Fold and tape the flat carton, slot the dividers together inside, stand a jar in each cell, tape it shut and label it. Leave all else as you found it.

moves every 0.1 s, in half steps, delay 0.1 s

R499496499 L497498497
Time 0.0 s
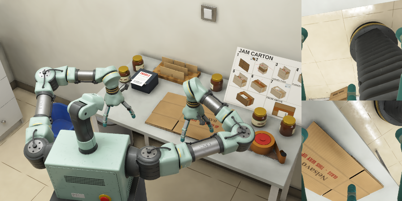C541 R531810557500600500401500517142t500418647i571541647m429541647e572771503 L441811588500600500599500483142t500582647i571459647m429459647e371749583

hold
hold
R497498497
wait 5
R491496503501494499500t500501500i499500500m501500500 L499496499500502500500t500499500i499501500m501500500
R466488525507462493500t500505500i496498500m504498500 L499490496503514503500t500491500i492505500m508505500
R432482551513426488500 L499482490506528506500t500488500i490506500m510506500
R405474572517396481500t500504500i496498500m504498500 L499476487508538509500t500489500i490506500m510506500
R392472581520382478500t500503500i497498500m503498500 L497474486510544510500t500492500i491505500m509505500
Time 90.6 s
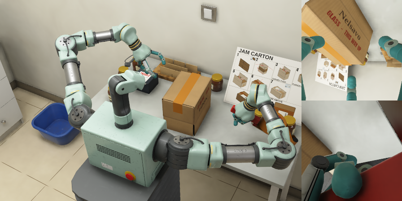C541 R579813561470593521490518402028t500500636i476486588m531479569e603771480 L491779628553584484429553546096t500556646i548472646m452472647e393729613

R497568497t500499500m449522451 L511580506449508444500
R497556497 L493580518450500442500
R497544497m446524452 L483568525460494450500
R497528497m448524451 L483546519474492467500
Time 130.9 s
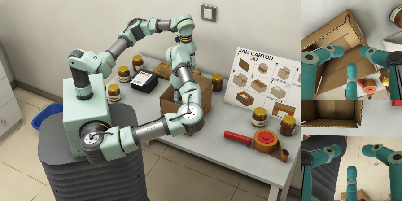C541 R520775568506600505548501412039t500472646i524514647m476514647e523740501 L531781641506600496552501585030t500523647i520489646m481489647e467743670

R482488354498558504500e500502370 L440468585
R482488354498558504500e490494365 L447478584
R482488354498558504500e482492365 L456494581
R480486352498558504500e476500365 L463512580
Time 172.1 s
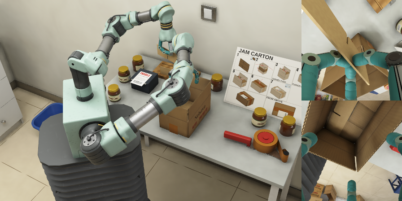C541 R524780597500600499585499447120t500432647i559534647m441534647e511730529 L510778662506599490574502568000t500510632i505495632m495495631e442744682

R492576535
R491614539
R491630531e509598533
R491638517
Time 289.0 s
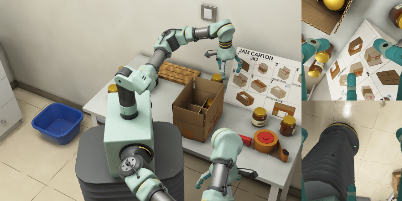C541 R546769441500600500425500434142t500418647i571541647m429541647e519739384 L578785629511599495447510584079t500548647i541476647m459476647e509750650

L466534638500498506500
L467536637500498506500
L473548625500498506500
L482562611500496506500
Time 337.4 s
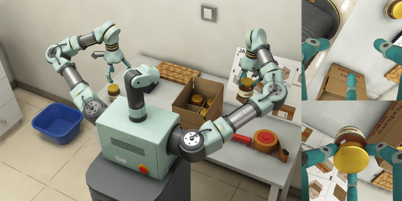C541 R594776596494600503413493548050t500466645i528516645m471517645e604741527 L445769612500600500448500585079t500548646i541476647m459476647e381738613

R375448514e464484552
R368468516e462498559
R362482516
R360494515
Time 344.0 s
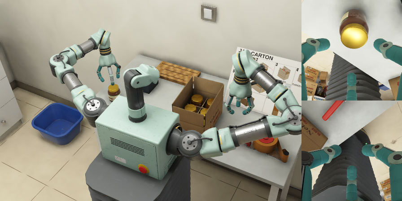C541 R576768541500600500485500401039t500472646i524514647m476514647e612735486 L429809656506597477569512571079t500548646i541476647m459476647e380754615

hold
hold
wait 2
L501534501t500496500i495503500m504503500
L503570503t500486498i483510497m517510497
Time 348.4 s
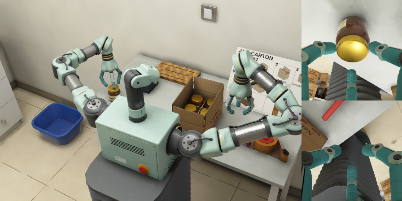C541 R576768541500600500485500401039t500472646i524514647m476514647e612735486 L430820657505597477570513570056t500538645i530482645m470482645e381759616

Lt500497500i496504500m503503501
Li494505498
Li493504498
Lm502502501
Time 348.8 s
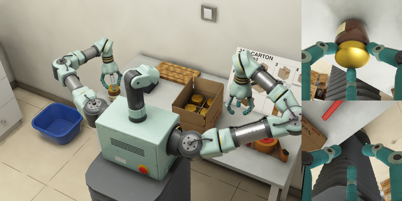C541 R576768541500600500485500401039t500472646i524514647m476514647e612735486 L430822656506597477570512571050t500535646i529483646m474484644e381760617

hold
L497510497
L497498497m502503501
L497480497
L499440499
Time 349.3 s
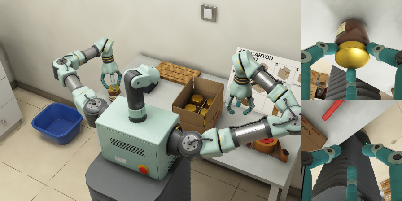C541 R577769541500600500485500401039t500472646i524514647m476514647e612735486 L430822657506597477570513570050t500535646i529483646m473484644e381760617

L500396497
L509364492t500494499i493504498m506503499
L517358481500504500500t500494499i495504499m507503499
L542376465500522500500t500493498i494504498m507504498
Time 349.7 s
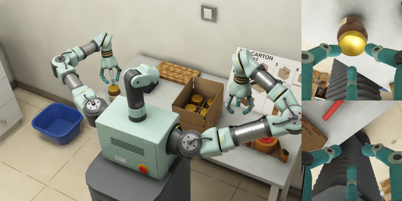C541 R576768541500600500485500401039t500472646i524514647m476514647e612735486 L430811657506597477570512571041t500532646i523486645m476486645e381755616

L565398449500544500500t500502501i506497502m495497502
L578428442500554500500t500504502
L557456456499542501500
L532478472
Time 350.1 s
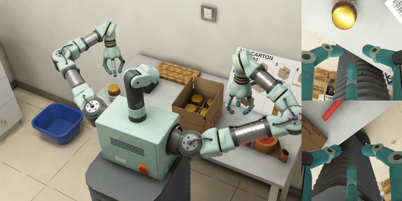C541 R576768541500600500485500401039t500472646i524514647m476514647e612735486 L438794651502597477581512558040t500530646i524486645m476486646e385746617

hold
hold
hold
L476532515500484500500t500505500i504497500m495497500
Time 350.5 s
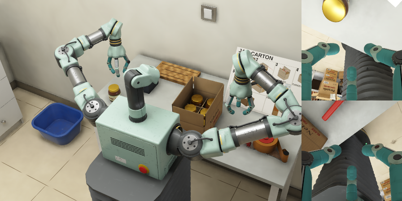C541 R576768541500600500485500401039t500472646i524514647m476514647e612735486 L442791648499597477586513549046t500531647i527485646m473485646e388744618

L451564533500470500500t500513500i512493500m488493500
L430594548500456500500t500516500i514492500m486492500
L424600551501454499500
L440576538501464499500
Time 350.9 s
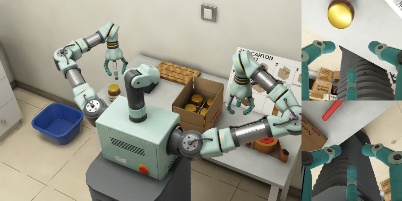C541 R577769541500600500485500401039t500472646i524514647m476514647e612735486 L437799651502597476580513559067t500542647i536479647m464480647e385748617

hold
hold
hold
L501498499501500501500
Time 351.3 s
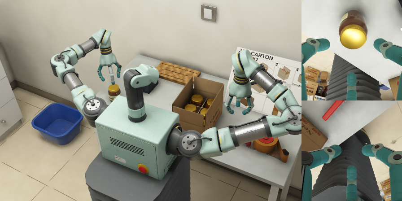C541 R576768541500600500485500401039t500472646i524514647m476514647e612735486 L430808657506597477570513571079t500548647i541476646m459476647e381754616

hold
L500504497t500497500i498501500m502501500
L501536499t500492499i490506499m510506499
L501570499t500497500i498501500m502501500
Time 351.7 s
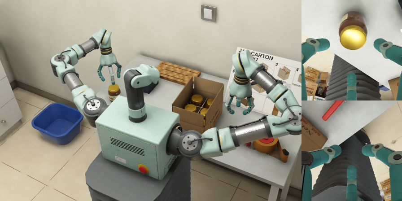C541 R576768541500600500485500401039t500472646i524514647m476514647e612735486 L430809657505597477570513571079t500548647i541476646m459476647e381754616

L501590499t500489498i486508497m514508497
L500586500t500497500i498501500m503501500
L500558497t500489501i491505501m509505501
L500530497t500497500i497502500m503502500
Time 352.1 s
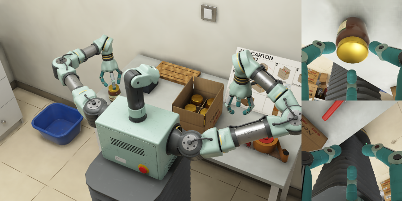C541 R576768541500600500485500401039t500472646i524514647m476514647e612735486 L430820657505597477570513571057t500538646i531482645m469482645e381759616

Lt500495499i494504499m507504499
Li494503498m509506497
Lt500496499i493504498m510507497
Lt500496499i492505498m511508497
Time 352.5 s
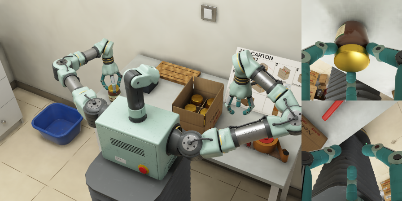C541 R576768541500600500485500401039t500472646i524514647m476514647e612735486 L430824656505597477570513571054t500535646i529483646m469480646e381761616

Lt500495499i491506498m512509497
L499502501t500494499i490506497m513509496
Lt500493498i489507496m515510495
Li488508496m516510495
Lt500492498i487508496m517511494
Lt500491498i486509495m518511494
Lt500490497m519512493
L497496500t500489497i484510494m520512493
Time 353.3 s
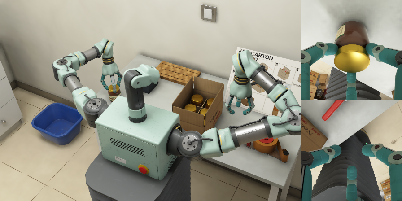C541 R577768541500600500485500401039t500472646i524514647m476514647e612735486 L430824657505597477570513571053t500534645i528483646m468481646e381761617

L497488500t500488497m522513492
L499482501t500487496i482511492m522513491
L497476500i481511492m523513491
L500470497t500484495i479510492m522513491
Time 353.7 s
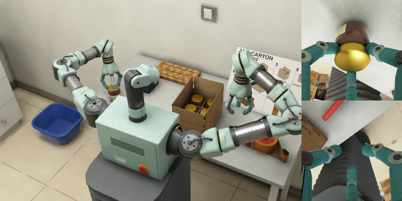C541 R576769541500600500485500401039t500472646i524514647m476514647e612735486 L430823657505597477570513571052t500535646i529485646m470482646e381761617

L500468497t500483494i477510491m522514490
L502474496t500482494i476510490m523515490
L500480497i475511489m524516489
Lt500481493m525516488
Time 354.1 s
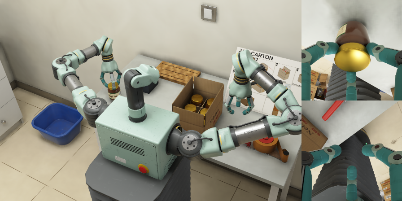C541 R576768541500600500485500401039t500472646i524514647m476514647e612735486 L430819657505597477570513571052t500535646i529485646m470482646e381759616

Lt500480493i474512488m526517488
Lt500479492i473513487m527517487
Lt500478492i472513487m528518486
L500492497t500477491i471514486m529518485
L500472497i470514485m530519484
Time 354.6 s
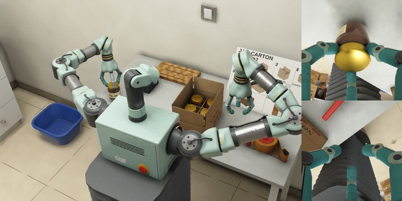C541 R576768541500600500485500401039t500472646i524514647m476514647e612735486 L430819657505597477570513571052t500534646i528485646m470483646e381759616

L500448497t500476490i470515484m531519483
L503416497t500475490i469515484m532520483
L506394494i468516483m533520482
L516386485500506500500t500474489i467516482m534521481
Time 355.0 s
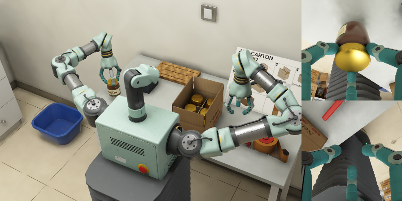C541 R576768541500600500485500401039t500472646i524514647m476514647e612735486 L430812657505597477570513571051t500534646i528484646m470483646e381756616

L529390475500514500500t500473489i466517481m534521480
L552406459500532500500t500472488i465518480m535522479
L572424445500548500500i465518479m536522478
L591438430500562500500t500471487i464518478m537523477
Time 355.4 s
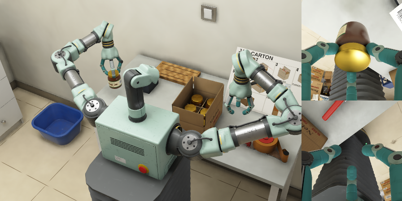C541 R576768541500600500485500401039t500472646i524514647m476514647e612735486 L435796653503597477576512564051t500534646i528484646m470483646e383749617

L602446421500568500500t500470486i463519477
L608450419500570500500
L608450416500570500500
L608452416500570500500
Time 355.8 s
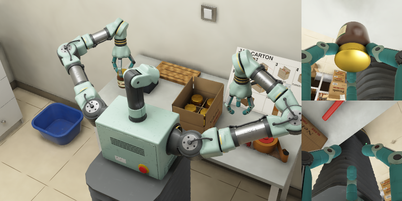C541 R576768541500600500485500401039t500472646i524514647m476514647e612735486 L450788642495597478593512533051t500534645i528484646m470482645e391742620

L608452416500568500500
L609454415500568500500
L609454415497568500500
L608454416497570500500
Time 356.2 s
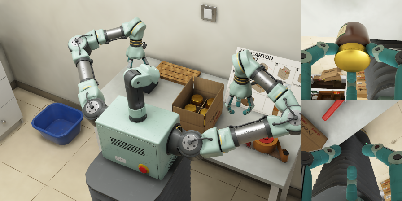C541 R576768541500600500485500401039t500472646i524514647m476514647e612735486 L467781630487597481599513497051t500534645i528484646m470482645e405735623

L606454414499570499500
L606452414500570500500
L606454414500570500500
L605458416500570500500
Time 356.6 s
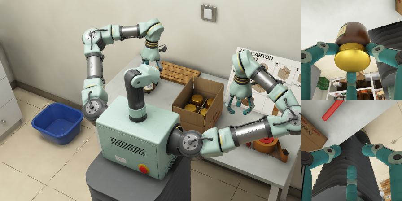C541 R577769541500600500485500401039t500472646i524514647m476514647e612735486 L484775617481597487591513461051t500534645i528484646m470482645e423728624

L605464416500566500500
L604472417499550499500
L602480419499530499500m538524476
L601488420499514499500e617500471
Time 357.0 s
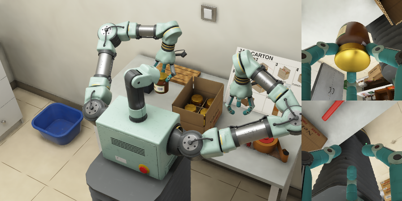C541 R577769541500600500485500401039t500472646i524514647m476514647e612735486 L501770605477597494573513433051t500534645i528484646m470482645e442720620

L599496421
L599500421
L594502424
L568500443
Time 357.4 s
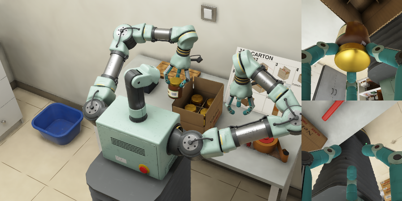C541 R577769541500600500485500401039t500472646i524514647m476514647e612735486 L517770593477597495570513430051t500534645i528484646m470483645e460720615

L537498467
hold
hold
hold
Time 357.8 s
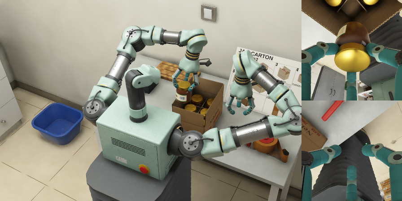C541 R577769541500600500485500401039t500472646i524514647m476514647e612734486 L524770587477597494571513430051t500534645i528484646m470483645e470720610

hold
hold
hold
L496496498
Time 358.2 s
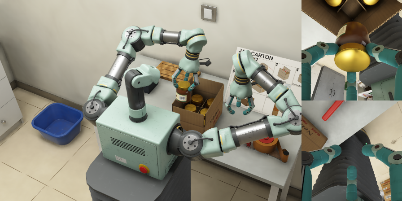C541 R577769541500600500485500401039t500472646i524514647m476514647e612734486 L524770587477597494571512430051t500534645i528484646m470483645e470720610

L493498498
hold
hold
hold
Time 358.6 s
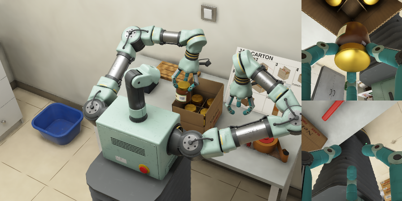C541 R577769541500600500485500401039t500472646i524514647m476514647e612734486 L523770587477597494571512430051t500534645i528484646m470482645e469721611

hold
L497540500
L497586500
L497628500
L497644500e516612537
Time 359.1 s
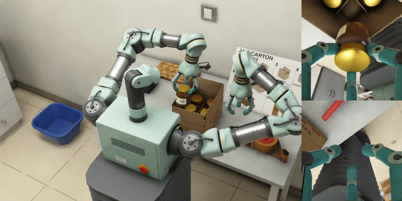C541 R577769541500600500485500401039t500472646i524514647m476514647e612734486 L523778587477597494571512430051t500534645i528484646m470483645e470724612

L499640499
L497630497
L497616497
L496604498
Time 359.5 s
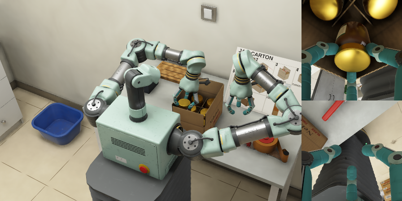C541 R577769541500600500485500401039t500472646i524514647m476514647e612734486 L523800588477597494571513430051t500534645i528484646m470482645e472741618

L496594498
L496588498
L496576498
L496564498t500477491i470515484m530519484
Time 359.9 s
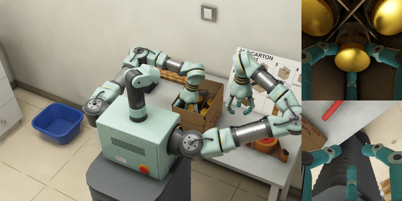C541 R577769541500600500485500401039t500472646i524514647m476514647e612734486 L523815587477597494571513430051t500534645i528484646m470483645e473752619

L496540498t500492498i489506497m511507497
Lt500501500i501500500m500499500
L496510501t500502500i503499500m499499500
Lt500502500m500499500
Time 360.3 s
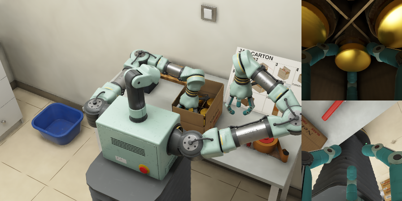C541 R577768541500600500485500401039t500472646i524514647m476514647e612734486 L524821587478597495571513431054t500536646i527483646m468482646e473757620

L496508501i503500500
L496500501m500499499
L494460500i505500501e497482500
L496414501e493450498
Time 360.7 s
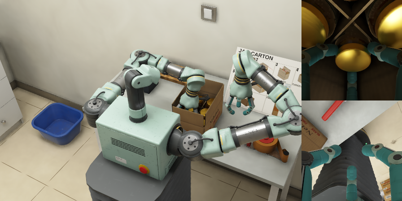C541 R577769541500600500485500401039t500472646i524514647m476514647e612734486 L524821587478597496571513430055t500537646i527483645m467482646e473757620

L500370503i504500501e495416491
L506348506t500499500i501500500m500498500e498396483
L510342507i499500500m500498500e502388473
R498498504 L511350506500496500500t500503500i504497500m496498501e503394469
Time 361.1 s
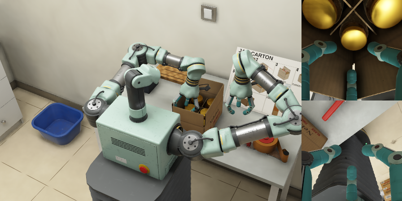C541 R577769541500600500485500401039t500472646i524514647m476514647e612735486 L524803588478597495571512430057t500537646i532483646m468481645e472747619

R512504538503500500500 L507388499500468497500t500513500i512492500m488494501e493436484
R525512578504502502500 L497434489500438494500t500522501i519488501m481490501e483488505
R536516612507502502500 L489472483500410492500t500522500i519488500m481489500
R541518630507502502500 L486488480500398492500t500515500
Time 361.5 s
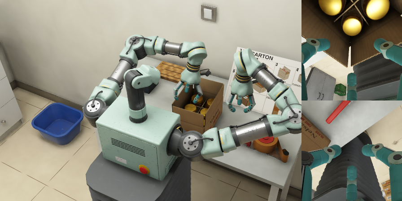C541 R579770547499600502484501401039t500472646i524514647m476514647e612735489 L526787588481598491582511444088t500552647i545474647m455474647e471735616

R541518632508502500500 L486494477499392490500t500507500
R543520631508502500500 L485494473499392490500
R544520630511504500500 L484494471499390490500e473566526
R544520630 L484494471500390492500i501500500
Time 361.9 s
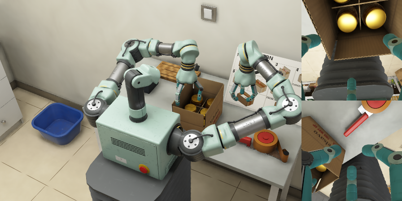C541 R586773568498600505483505402039t500472646i524514647m476514647e611735501 L524786584493598483600506497109t500563647i554469646m446469646e466743621

R543520631510504502500 L485494473500390492500
R540520631508502500500 L485496473500390492500
R528518628510502502500 L485496473503392492500
R513518621511502500500 L486496471504392493500e508534500
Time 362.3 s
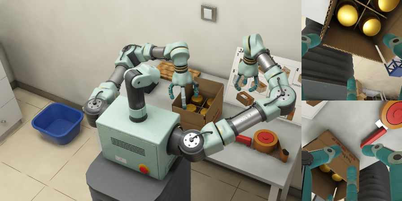C541 R593776589497600509482508402039t500472646i524514647m476514647e608736515 L523786580508598484585502553110t500563647i554469646m446469646e463751624

R488516611511502500500 L487494469507392496500
R461516601511504500500 L487494469507390499500
R430514592 L488494470507390499500
R406514584508504500500 L488494470509390497500e539478480
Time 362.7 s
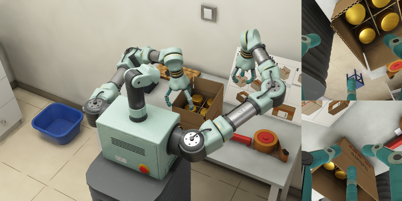C541 R591779606496599514480513403039t500472646i524514647m476514647e603738528 L521785576516599495542497591110t500563647i554469646m446469646e465755623

R389514578508502500500 L488494470509390497500e534458478
R381514575510502502500 L488494470510390499500e534442475
R377514571510502502500 L488496470508392500500e537440470
R383512568510502502500 L489496471508396500500e537446470
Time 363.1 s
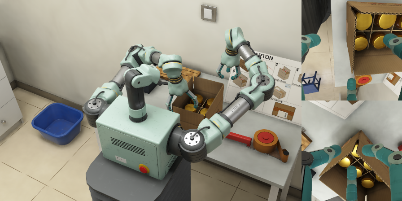C541 R575782619496598518479517404039t500472646i524514647m476514647e596740540 L520785572515598510485492599110t500563647i554469646m446469646e471750620

R411508549 L492496480507424499500e526462478
R447504529504502502500 L496496487504454499500e513476488
hold
hold
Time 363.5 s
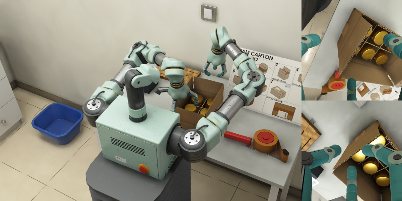C541 R562784627496598522478520405039t500472646i524514647m476514647e589742549 L519784570510598519448489585110t500563647i554469646m446469646e476742616

hold
hold
R479524492 L498524466507500496500
R462554489 L498552441511500492500
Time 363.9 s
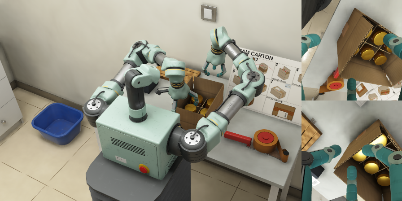C541 R562784627496597522477520405039t500472646i524514647m476514647e588743550 L519784569509598519447489584110t500563647i554469646m446469646e477742615

R459586486 L501588441513502493500
R468596484t500501500i499499500m501499500 L505606465
R474574473497500500500i499500500m500499500 L514586503501500499500
R470544460493500501500m501499500 L521554533
